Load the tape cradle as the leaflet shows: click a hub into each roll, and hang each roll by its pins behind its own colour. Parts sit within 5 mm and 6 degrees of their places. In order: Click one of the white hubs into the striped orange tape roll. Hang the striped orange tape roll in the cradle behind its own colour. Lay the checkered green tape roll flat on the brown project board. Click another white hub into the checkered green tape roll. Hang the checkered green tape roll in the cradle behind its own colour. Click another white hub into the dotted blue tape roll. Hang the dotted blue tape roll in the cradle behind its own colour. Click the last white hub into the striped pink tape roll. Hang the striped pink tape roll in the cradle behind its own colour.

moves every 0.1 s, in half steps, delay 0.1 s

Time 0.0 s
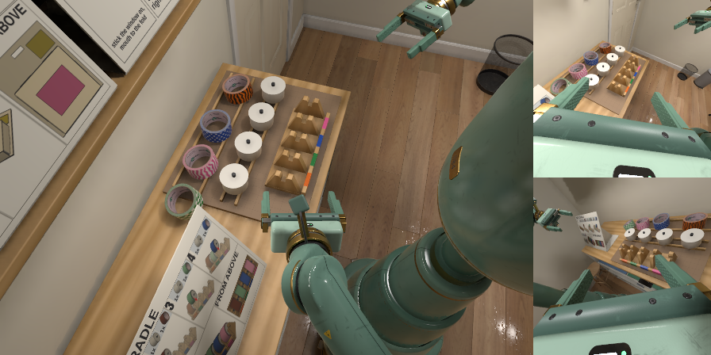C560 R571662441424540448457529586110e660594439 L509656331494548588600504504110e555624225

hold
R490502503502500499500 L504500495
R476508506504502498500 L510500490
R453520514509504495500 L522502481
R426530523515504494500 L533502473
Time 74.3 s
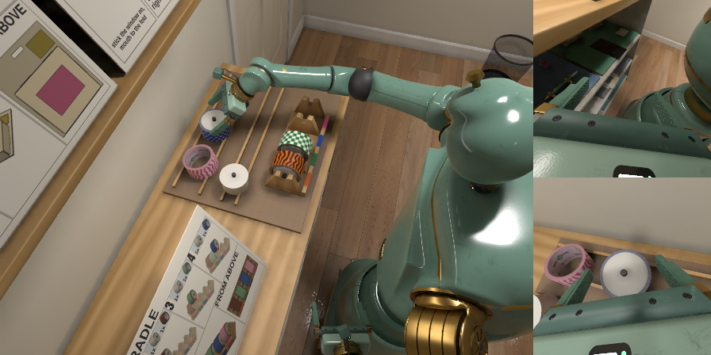C560 R450721433430571490486500599110e560693439 L540759303494548588600504504110e562693198

R501528501498500514500
R501524501498502511500
R501516501499502507500
R500508500500500506500
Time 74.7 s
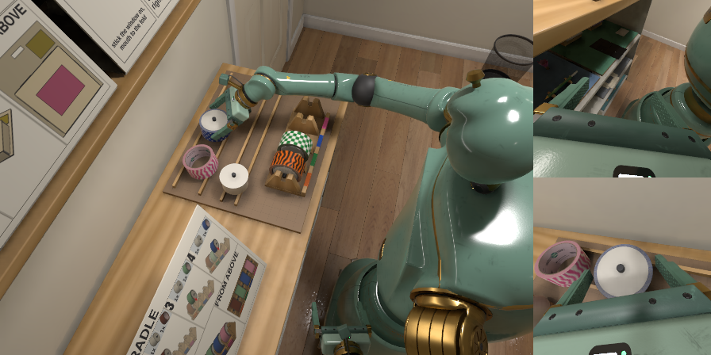C560 R450727433424565489486500599110e564698438 L540759303494548588600504504110e562693198

hold
hold
R501498499500500500460
R503498500500500500460
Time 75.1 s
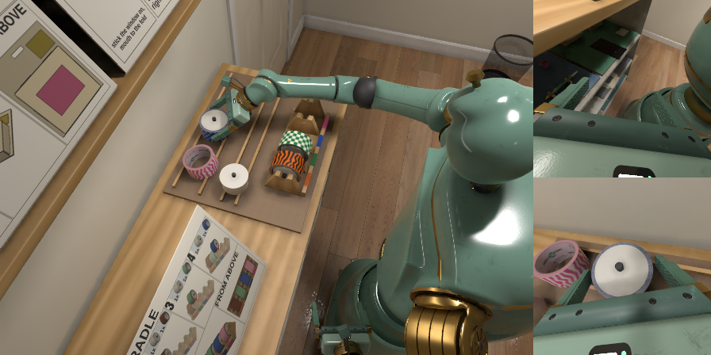C560 R450728433423563489486500599110e565700438 L540759303494548588600504504110e562693198

R501500501500500500460
R500500500500500500490
R500500500500500500490
R500500500500500500490
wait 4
R500484500
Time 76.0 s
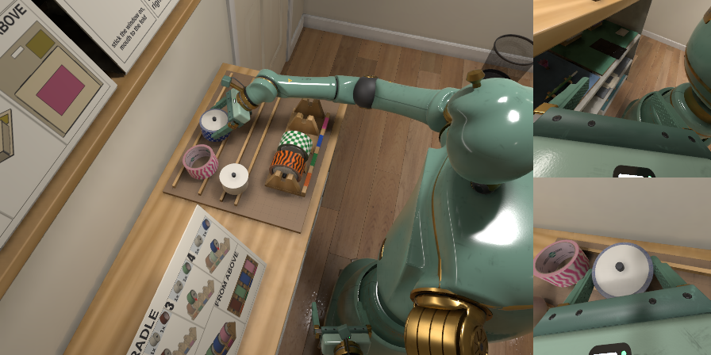C560 R450728433423563489486500599093e565700438 L540759303494548588600504504110e562693198

R501466499497502497500
R508452500488510492500
R520450499480518490500
R530456500474520487500
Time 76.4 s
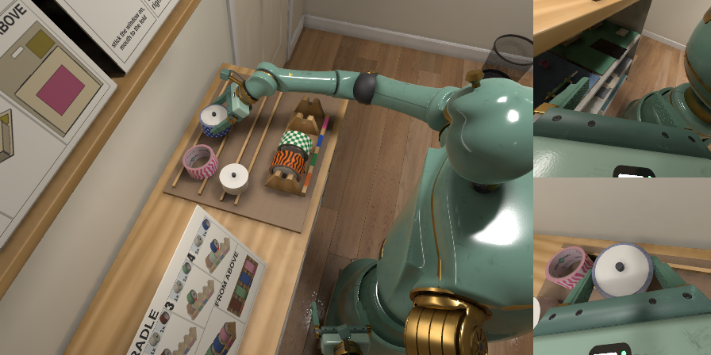C560 R451721433425565490492506599093e564697440 L540759303494548588600504504110e562693198

R536468503471522484500
R538476500471522484500
R541480500472522483500
R541482500472522483500
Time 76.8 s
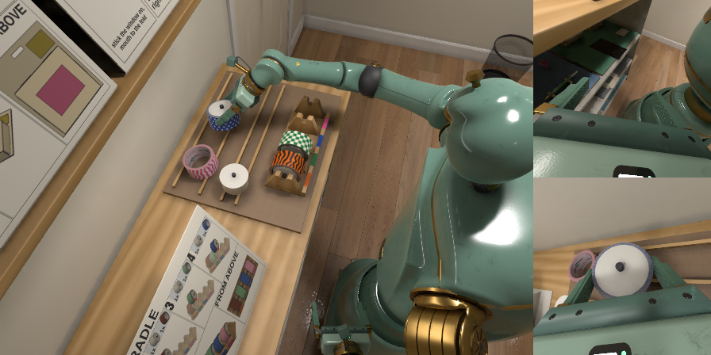C560 R459715433430570487509527596093e567694443 L540759304494548588600504504110e562693198

R541482500471524484500
R541484500471524484500
R541482500471522484500
R541482500472522483500
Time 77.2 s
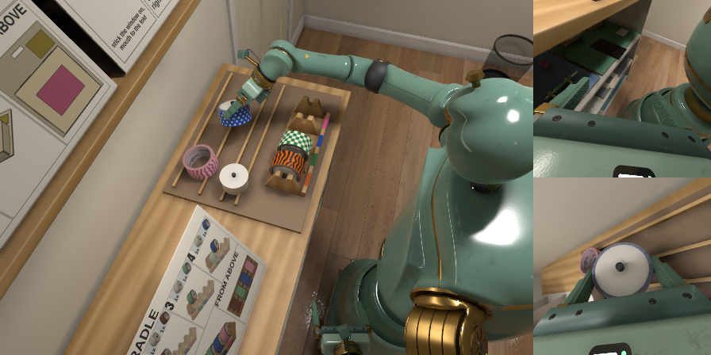C560 R467712433436575484529544585093e571693447 L540759304494548588600504504110e562693198

R542482498472524483500
R542482498471524484500
R541482500471522484500
R541484500471522484500e517504508
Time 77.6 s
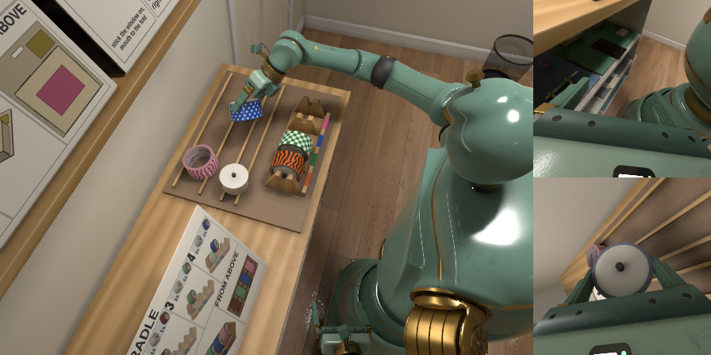C560 R476708433441578478548556568093e576692449 L540759303494548588600504504110e562693198

R542482498471522484500
R542482498472524483500
R541480500472524483500
R540480498471522484500
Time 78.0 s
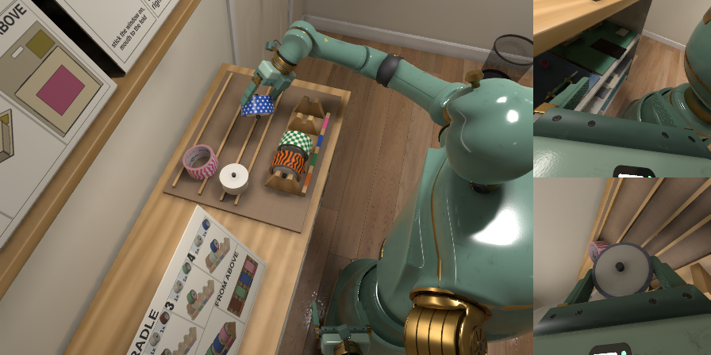C560 R485705432446579472565561545093e580692451 L540759304494548588600504504110e562693198

R541482500471522484500
R542482498471522484500
R541482500471522484500
R541482497471522484500
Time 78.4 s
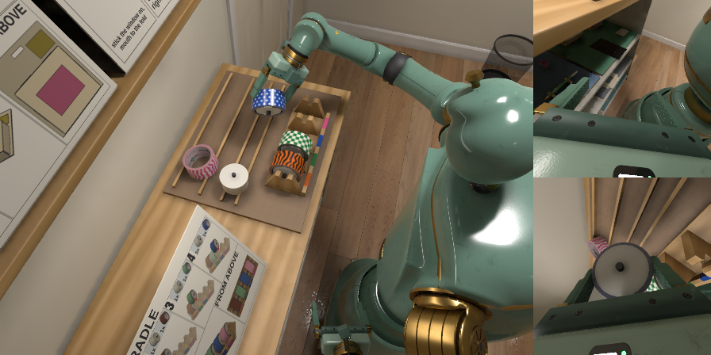C560 R494701432449578464577560520093e586692453 L540759304494548588600504504110e562693198

R544486497471524481500
R548490495472524483500
R553498492471522484500
R560510487472522486500
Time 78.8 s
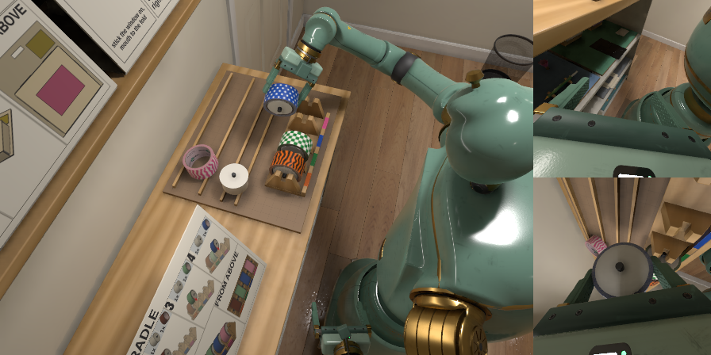C560 R503699431451575456585552493093e592693455 L540759303494548588600504504110e562693198

R562518483475520486500e558530493
R552520485481514488500
R535516489487508494500
R517510494493504496500
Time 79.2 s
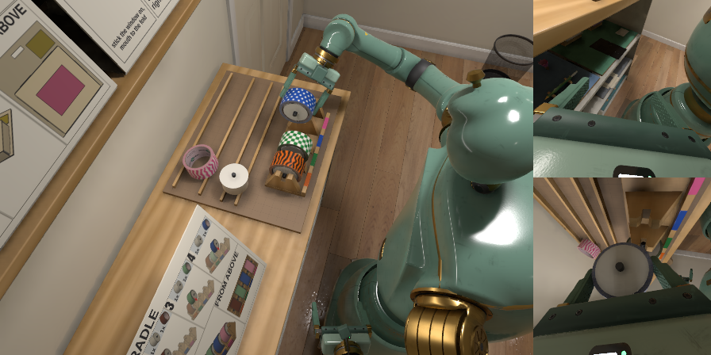C560 R515702428451572450587542474093e604699454 L540759303494548588600504504110e562693198

R507504498
hold
hold
hold
R508514497
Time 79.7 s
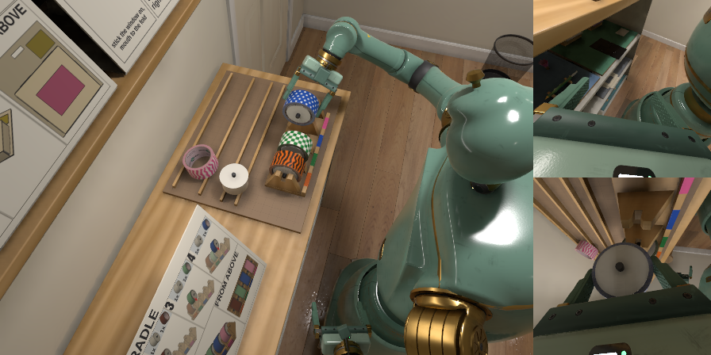C560 R516704427451571450587540472093e607700453 L540759303494548588600504504110e562693198

R515528495
R514530497
R506524500
R500524497
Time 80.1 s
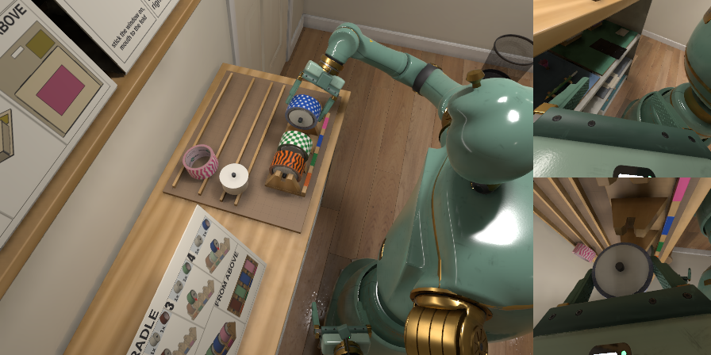C560 R518708427451571450587540472093e610702452 L540759304494548588600504504110e562693198

R500526494
R500520497
R501510499
hold
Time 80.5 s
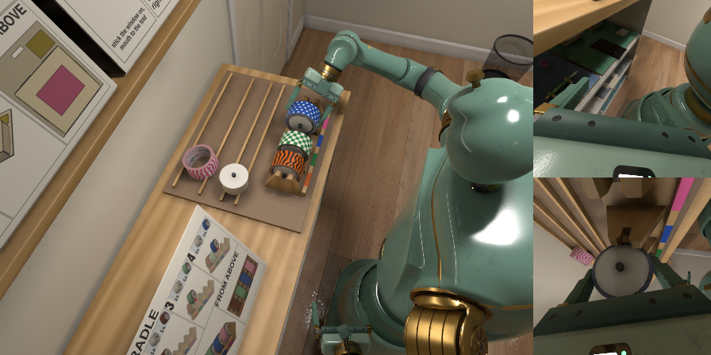C560 R518713426451571449587540472093e611704451 L540759303494548588600504504110e562693198

R500500500
hold
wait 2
R503514500
R501532501
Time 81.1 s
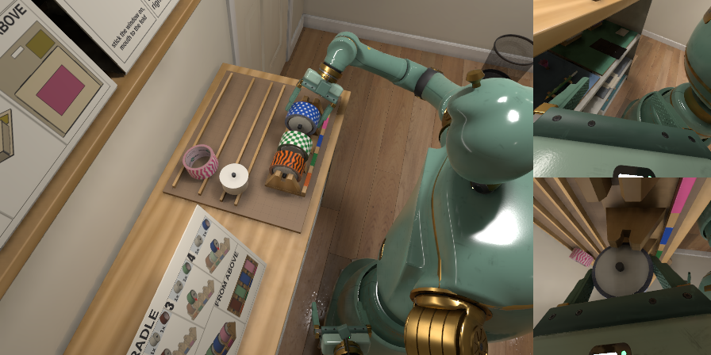C560 R518714426451571450587540472093e611704450 L540759303494548588600504504110e562693198

R501536501
R501532501
R503526500
R501520499
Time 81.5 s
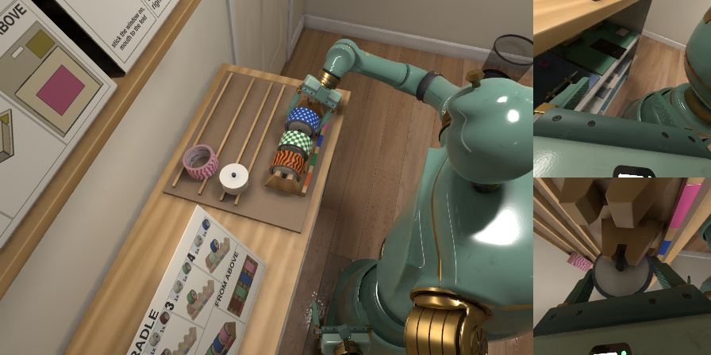C560 R518721427451571449587540472093e613707449 L540759304494548588600504504110e562693198

R500518500
R503516500
R504508504
R505502507
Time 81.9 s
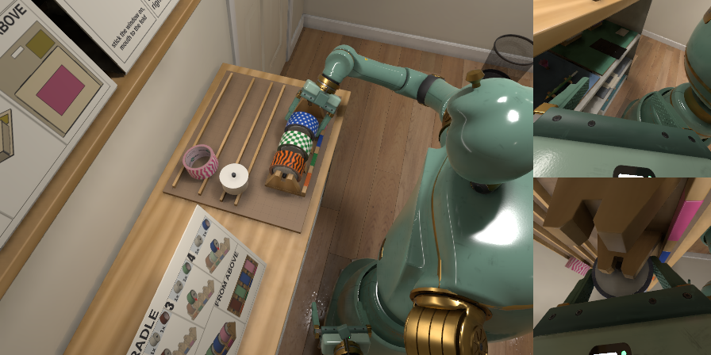C560 R518725427451571450587541472093e614708448 L540759303494548588600504504110e562693198

hold
hold
R501498501
R500498497
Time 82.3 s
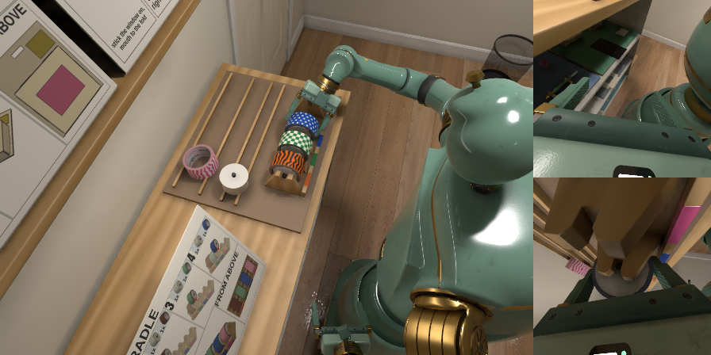C560 R518726427451571450587541472093e615708447 L540759303494548588600504504110e562693198

hold
hold
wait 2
R501500499500500500517
hold
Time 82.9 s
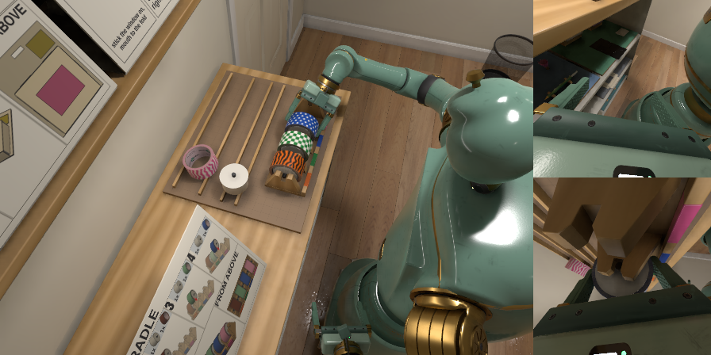C560 R518726427451571450587540472093e614708448 L540759304494548588600504504110e562693198

hold
hold
hold
hold
R507484501501498501500
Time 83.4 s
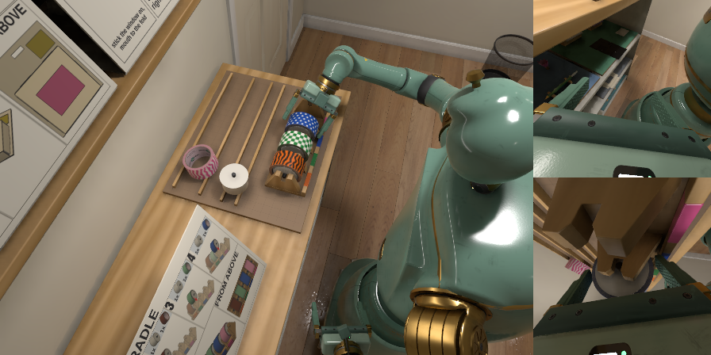C560 R518726427451571450587541472110e614708448 L540759303494548588600504504110e562693198

R513466504504496501500e503488508
R523436507510490507500
R526416510516480512500
R519412509521474516500
